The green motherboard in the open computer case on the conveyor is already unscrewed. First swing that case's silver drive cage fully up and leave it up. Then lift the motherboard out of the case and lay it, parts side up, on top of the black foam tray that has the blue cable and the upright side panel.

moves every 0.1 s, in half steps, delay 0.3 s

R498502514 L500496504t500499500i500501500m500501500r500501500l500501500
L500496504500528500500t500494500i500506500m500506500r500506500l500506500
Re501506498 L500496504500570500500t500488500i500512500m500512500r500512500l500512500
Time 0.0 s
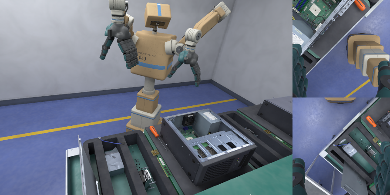C530 R467570471500600500592500462156t500404681i543593684m514593684r486593684l457593684e466530550 L571603506500600500408500538157t500597680i543407683m514407683r486407683l457407683e623503564

R498500514 L501498507500570500500t500488500i500512500m500512500r500512500l500512500
L501498507500536500500t500489500i500511500m500511500r500511500l500511500
Lt500490499i500511500m500511500r500511500l500511500
Lt500490500i500511500m500511500r500511500l500511500
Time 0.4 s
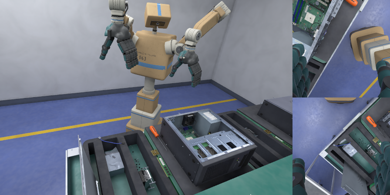C530 R467570471500600501593500462156t500404681i543593684m514593684r486593684l457593684e466530550 L571603506500600500427500569145t500588681i543417684m514417684r486417684l457417684e623503564

Lt500490500i500511500m500511500r500511500l500511500
Lt500490500i500511500m500511500r500511500l500511500
Lt500490500i500511500m500511500r500511500l500511500
L503494508t500490500i500511500m500511500r500511500l500511500
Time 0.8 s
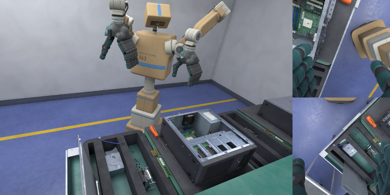C530 R467569471500600501593500462156t500404681i543593684m514593684r486593684l457593684e466531550 L571603506500600500430500572122t500577681i543429684m514429684r486429684l457429684e623503564

L503492510t500490500i500510500m500510500r500510500l500510500
Lt500490500i500504500m500504500r500504500l500504500
Lt500490500i500504500m500504500r500504500l500504500
Li500504500m500504500r500504500l500504500
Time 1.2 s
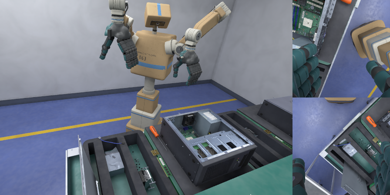C530 R467569471500600501593500462156t500404681i543593684m514593684r486593684l457593684e466531549 L571603507500600500430500571099t500567681i543442684m514442684r486442684l457442684e624504564

Lt500500499i500502500m500502500r500502500l500502500
Lt500497500
L498498504499498502500t500489499i500505500m500505500r500505500l500505500
L493500501498498504500t500498500i500500499m500500499r500500499l500500499
